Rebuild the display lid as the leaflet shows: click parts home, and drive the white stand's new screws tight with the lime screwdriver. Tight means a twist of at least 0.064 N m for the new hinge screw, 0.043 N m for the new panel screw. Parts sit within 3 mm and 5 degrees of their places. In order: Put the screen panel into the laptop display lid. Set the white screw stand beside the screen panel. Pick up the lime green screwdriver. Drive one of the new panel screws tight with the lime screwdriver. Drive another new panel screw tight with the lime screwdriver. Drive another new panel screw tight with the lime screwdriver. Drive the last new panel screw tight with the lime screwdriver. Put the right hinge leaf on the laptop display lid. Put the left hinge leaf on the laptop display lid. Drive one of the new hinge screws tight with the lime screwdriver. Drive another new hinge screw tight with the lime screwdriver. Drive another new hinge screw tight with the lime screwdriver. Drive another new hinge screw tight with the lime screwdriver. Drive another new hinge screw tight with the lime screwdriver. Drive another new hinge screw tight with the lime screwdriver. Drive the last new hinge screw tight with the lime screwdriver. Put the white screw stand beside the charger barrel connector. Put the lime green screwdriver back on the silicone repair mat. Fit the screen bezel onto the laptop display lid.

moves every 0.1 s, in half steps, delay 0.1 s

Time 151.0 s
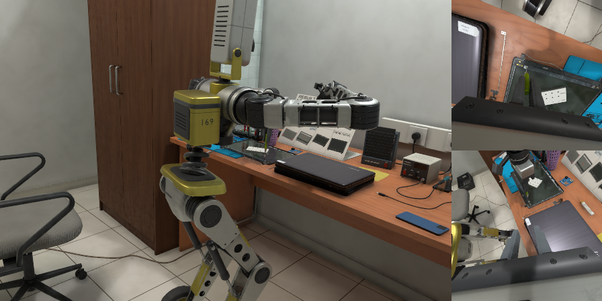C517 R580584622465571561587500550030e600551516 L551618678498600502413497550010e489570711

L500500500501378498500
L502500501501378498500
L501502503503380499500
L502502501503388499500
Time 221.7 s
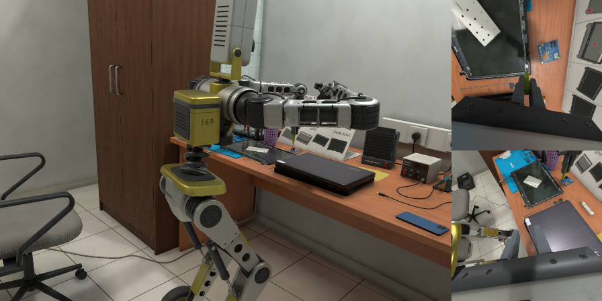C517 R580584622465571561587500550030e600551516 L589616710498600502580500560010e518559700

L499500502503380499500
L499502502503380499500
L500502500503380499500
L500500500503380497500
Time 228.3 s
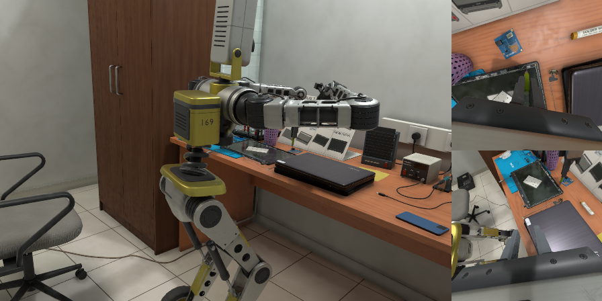C517 R580584622465571561587500550030e600551516 L588619710498600502527503404010e518561700

L502492501501450498500
L502492501503404497500
L500492500503384497500
L500492500503380499500
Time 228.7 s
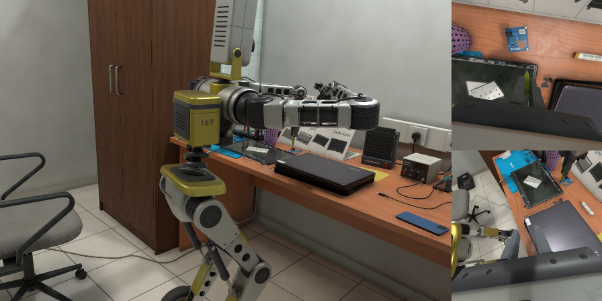C517 R580584622465571561587500550030e600551516 L589618710498600502576503435010e518560700

L500492500501380498500
L500494500503380497500e499488502
L499496502503378497500
L500498500501378498500
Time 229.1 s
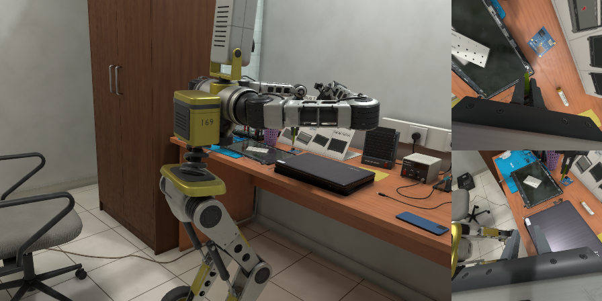C517 R580584622465571561587500550030e600551516 L589616710498600502598501519010e518559700

L500500500501380498500
L500500500503380499500
L500500500503380497500
L500500500503380497500
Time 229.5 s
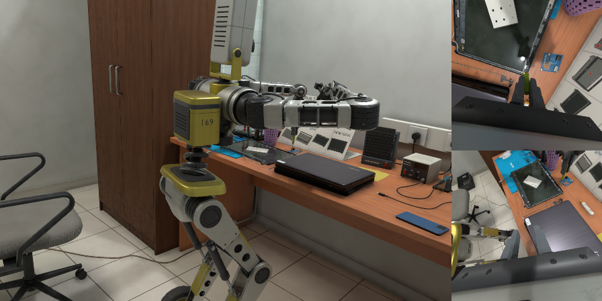C517 R580584622465571561587500550030e600551516 L589616710498600502536499593010e518559700

L499500502503380499500
L500500500503378499500
L500500500503378499500
L500500500503380499500
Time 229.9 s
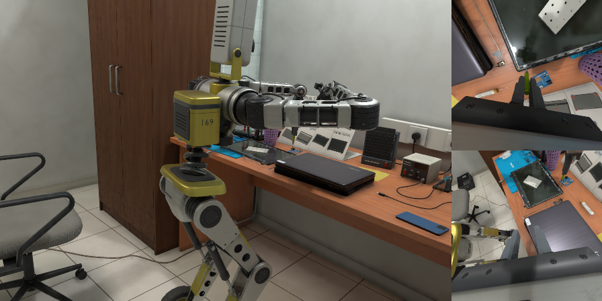C517 R580584622465571561587500550030e600551516 L589616710498600502459498591010e518559700

L500500500503380499500
L500500500503380497500
L500500500503380497500
L498500499503380499500
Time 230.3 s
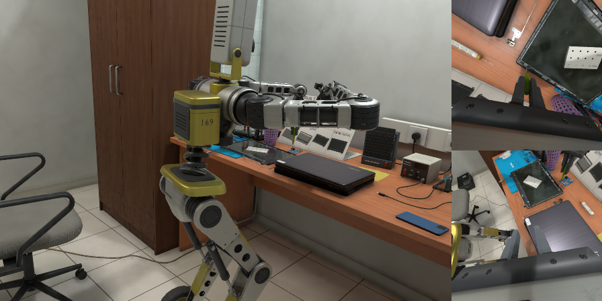C517 R580584622465571561587500550030e600551516 L589616710498600502403498525010e518559700

L498500499503378499500
L500500500503378499500
L500500500501380498500
L501500498503380497500
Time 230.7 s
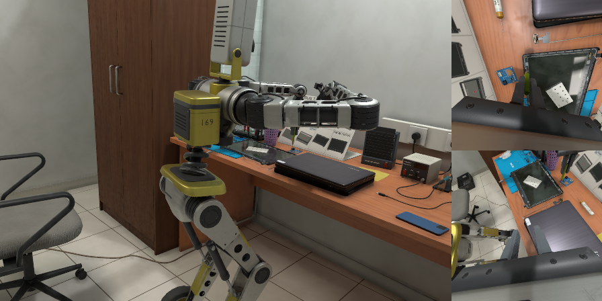C517 R580584622465571561587500550030e600551516 L589616710498600501420499440010e518560700

L500500500503380497500
L500500500503388499500
L500500500500428500500
L501500498500474500500
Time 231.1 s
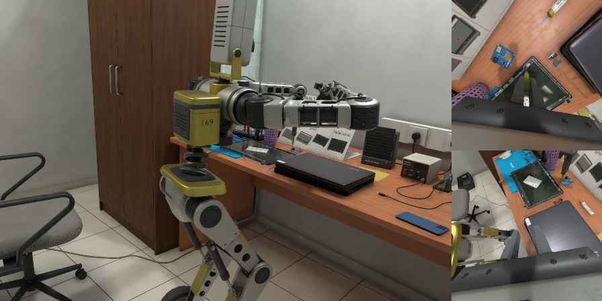C517 R580584622465571561587500550030e600551516 L589616710498600502482501402010e518560700

L500500500
hold
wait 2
L500506500
L501514498
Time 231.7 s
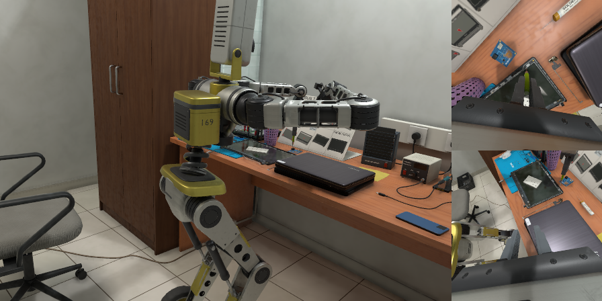C517 R580584622465571561587500550030e600551516 L589617710498600502484501401010e518560700

L501516498
L500512500
L500508500
L500508500
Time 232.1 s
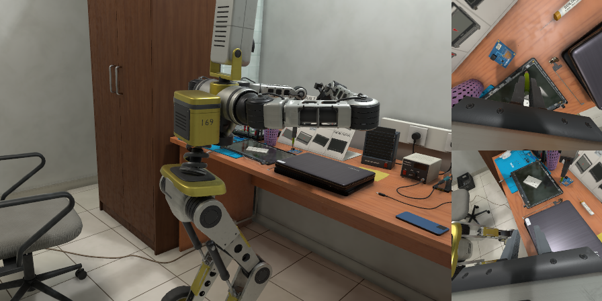C517 R580584622465571561587500550030e600551516 L589619709498600502484501401010e518561700

L500510500
L500510500500508500500
L500510500498550499500
L500510500497594501500
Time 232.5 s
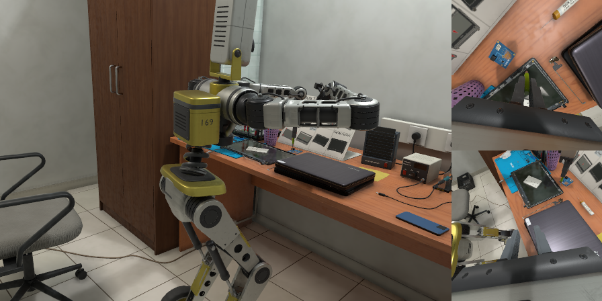C517 R580584622465571561587500550030e600551516 L589619709498600502469501405010e518561700

L500510500497616501500
L500510500497622501500
L500510500497622503500
L500510500497622503500
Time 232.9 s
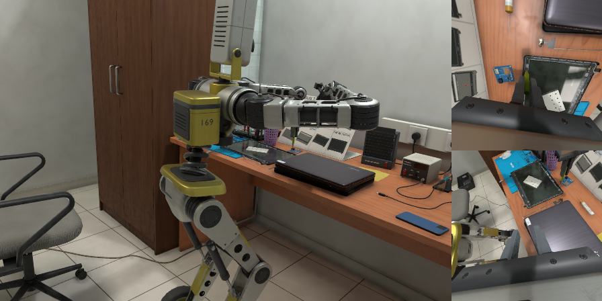C517 R579584622465571561587500550030e600551516 L589619710498600502407499462010e518561700

L498510499497622503500
L497510501497622503500
L497510501497622503500
L497510501497622503500
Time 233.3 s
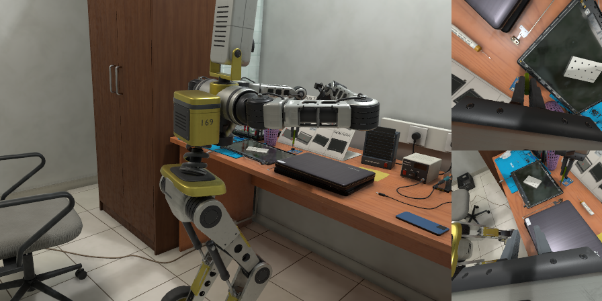C517 R580584622465571561587500550030e600551516 L589619709499600502413498549010e518561700

L497510501497622503500
L499510502499622504500
L499510502499622504500
L497510501499622504500
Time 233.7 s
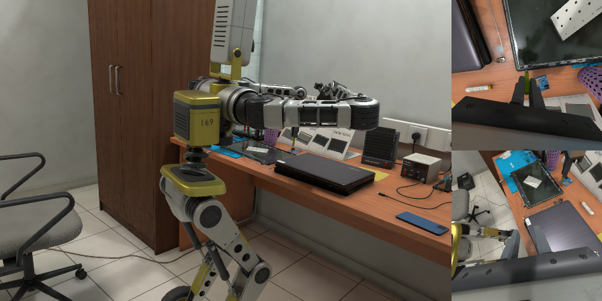C517 R580584622465571561587500550030e600551516 L589619709498600501485498599010e519561699

L497510501499622502500
L497510501499622502500
L499510502499622504500
L499510502499622504500
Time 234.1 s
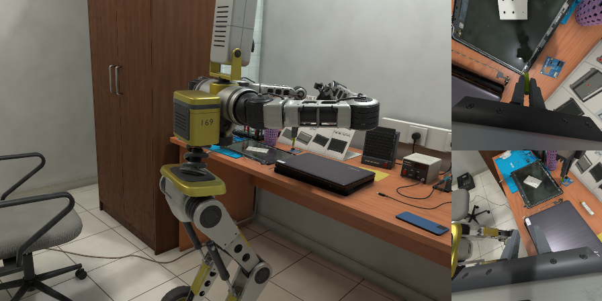C517 R579584622465571561587500550030e600551516 L589619709498600502568500574010e518561700

L499510502497622503500
L499510504497622501500
L499510502497622501500
L499510502499622502500
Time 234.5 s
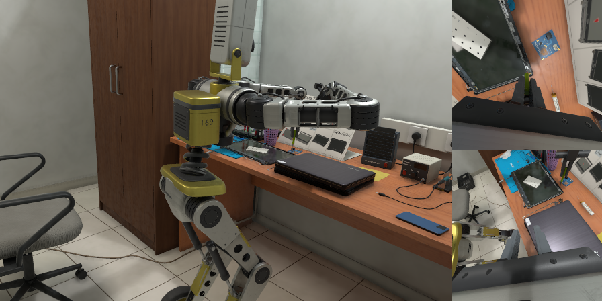C517 R579584622465571561587500550030e600551516 L589619709498600501600502493010e518561700

L499510502499622502500
L499510502499622502500
L499510502497622501500
L499510502497614501500
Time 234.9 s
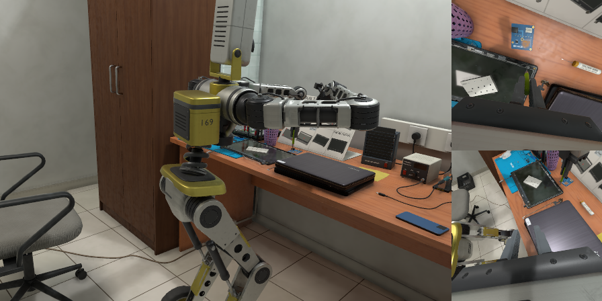C517 R579584622465571561587500550030e600551516 L589619709498600502556502417010e518561700

L500510500499572502500
L500510500500528500500
hold
hold
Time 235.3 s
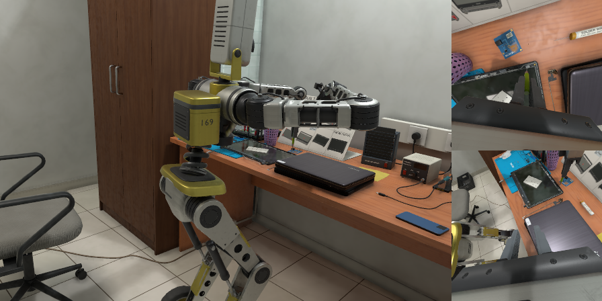C517 R580584622465571561587500550030e600551516 L589619709498600502527502404010e518561700

hold
L500502500
L502494501500492500500e500486500
L502490501500450500500e505488498
L501488498503406499500
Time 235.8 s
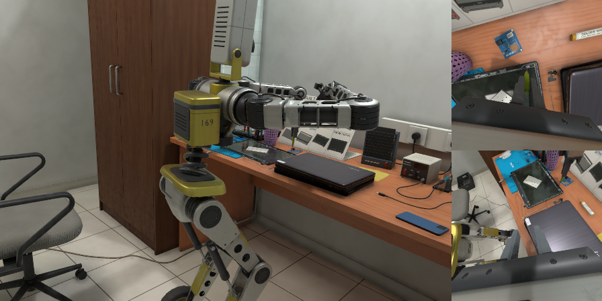C517 R580584622465571561587500550030e600551516 L589618709498600502542502409010e518559700

L500492500503384499500
L499492502503380497500
L500492500503380497500
L500494500503380497500
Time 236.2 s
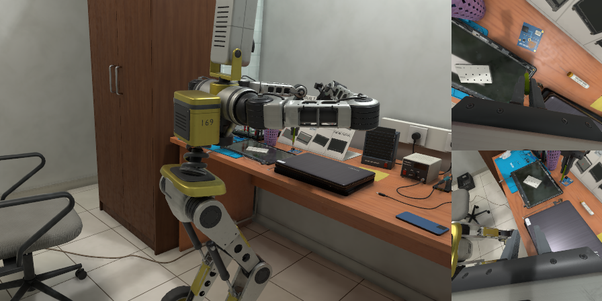C517 R580584622465571561587500550030e600551516 L589616709498600502596503474010e518559700

L502496501501380498500
L502498501501380498500
L500500500503378497500
L500500500503378497500
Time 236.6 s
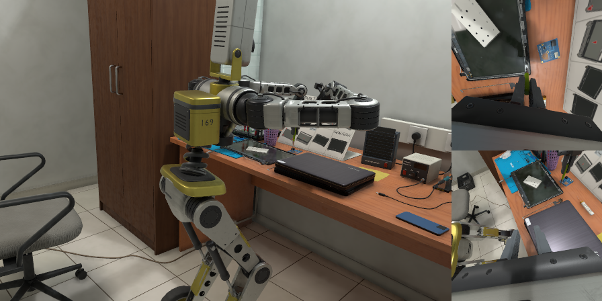C517 R580584622465571561587500550030e600551516 L589616709498600502580501559010e518559700

L500500500503380499500
L500500500503380499500
L500500500503380499500
L498500499503380497500
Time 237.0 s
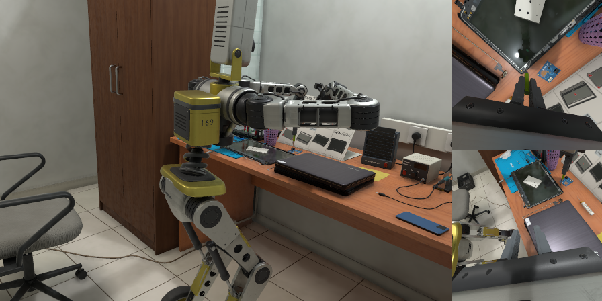C517 R580584622465571561587500550030e600551516 L589616710498600502504498600010e519559700

L498502499503380497500
L500502500503378499500
L500500500501378498500
L500500500503380499500
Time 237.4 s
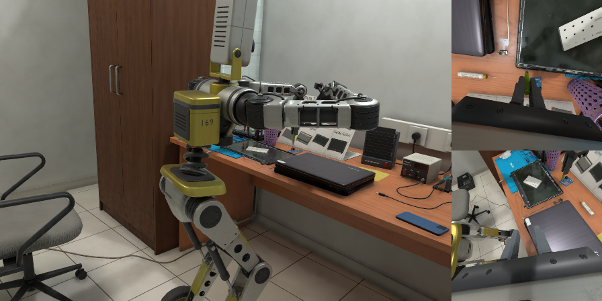C517 R580584622465571561587500550030e600551516 L589616709498600501424498565010e518559700

L499500502503380499500e500490500
L500500500503380497500
L500498500503380497500
L498500499503380499500
